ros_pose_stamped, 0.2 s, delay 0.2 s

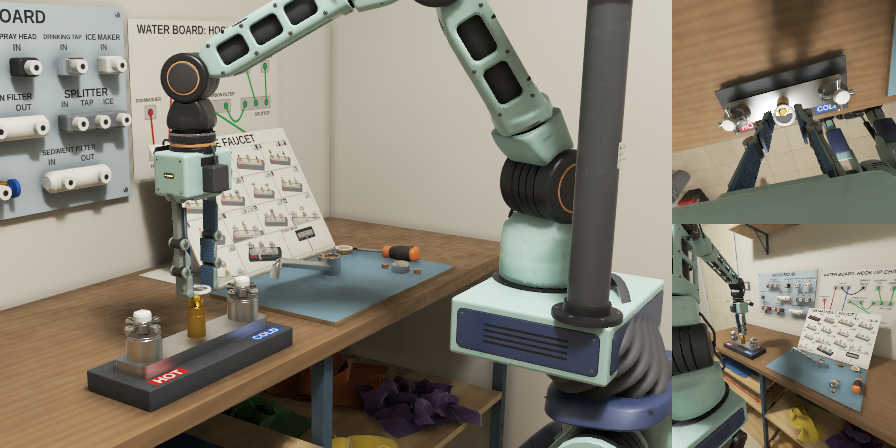R 413 335 134, 0 0 -100, 1 -100 0, 37. Base. Camera -403 1182 467, 55 -81 -21, -82 -57 1
pose: {position: {x: 0.4134, y: 0.3351, z: 0.1339}, orientation: {x: 1.000, y: 0.007, z: -0.002, w: 0.000}}
gripper: {position: 0.0374}
base: {forward: 0.0000, left: 0.0000, turn_left: 0.000}

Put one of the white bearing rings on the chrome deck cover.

pose: {position: {x: 0.4161, y: 0.3364, z: 0.1310}, orientation: {x: 1.000, y: 0.002, z: 0.001, w: 0.003}}
gripper: {position: 0.0349}
base: {forward: -0.0001, left: -0.0001, turn_left: 0.000}
